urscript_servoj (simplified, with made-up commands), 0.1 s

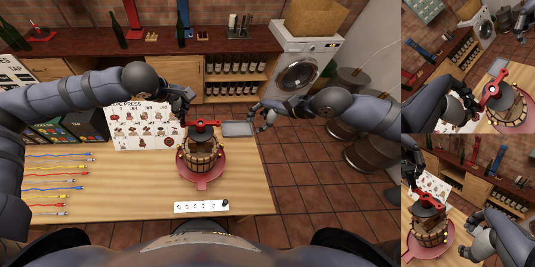R joints 81 74 -90 125 75 -42 45, 462 -194 402, -11 35 -93, 95 30 0, 38, tips 15 20 125, 24 73 125, 6 73 125, -10 41 66, -22 39 60. L joints 80 41 -79 123 56 -78 62, 483 65 438, -3 -4 -100, -93 36 1, 15, tips 16 -29 124, 24 -59 125, 6 -59 125, -11 -43 56, -22 -42 51. Torso joints 870. Base. Head 0 55. Camera 122 0 831, 57 0 -82, 0 -100 0
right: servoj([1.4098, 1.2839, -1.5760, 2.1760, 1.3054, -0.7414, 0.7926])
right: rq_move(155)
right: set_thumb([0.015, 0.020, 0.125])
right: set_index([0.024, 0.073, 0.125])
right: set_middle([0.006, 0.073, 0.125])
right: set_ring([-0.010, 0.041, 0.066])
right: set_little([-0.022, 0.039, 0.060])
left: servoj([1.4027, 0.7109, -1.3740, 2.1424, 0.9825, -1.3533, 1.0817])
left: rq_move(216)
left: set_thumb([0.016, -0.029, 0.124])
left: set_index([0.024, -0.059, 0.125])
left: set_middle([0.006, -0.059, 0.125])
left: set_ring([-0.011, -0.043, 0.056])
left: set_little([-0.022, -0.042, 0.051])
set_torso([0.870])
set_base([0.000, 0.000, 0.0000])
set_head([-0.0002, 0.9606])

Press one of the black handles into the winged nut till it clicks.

right: servoj([1.4090, 1.2780, -1.5767, 2.1675, 1.3084, -0.7409, 0.7890])
right: set_little([-0.021, 0.039, 0.060])
left: servoj([1.3810, 0.7110, -1.3850, 2.1317, 0.9616, -1.3362, 1.0765])
left: rq_move(255)
left: set_thumb([0.017, -0.052, 0.116])
left: set_index([0.022, -0.048, 0.121])
left: set_middle([0.005, -0.045, 0.117])
left: set_ring([-0.011, -0.043, 0.055])
set_base([0.000, 0.000, 0.0002])
